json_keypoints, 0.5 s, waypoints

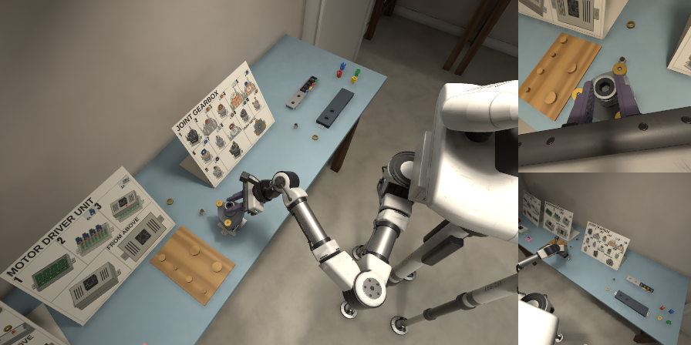R 739 217 995, 72 30 -62, 38 -92 0, 28. Base. Camera 476 630 1968, 19 -49 -85, -94 -35 -1
{"arm": {"points": [652.0, 181.0, 1070.2, 729.4, 239.3, 995.4, 748.0, 194.6, 995.4]}, "base": [0.0, 0.0, 0.000]}

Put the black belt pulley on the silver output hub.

{"arm": {"points": [652.9, 184.6, 1060.1, 731.9, 239.2, 985.2, 747.4, 201.7, 985.3]}, "base": [0.0, -0.1, 0.000]}
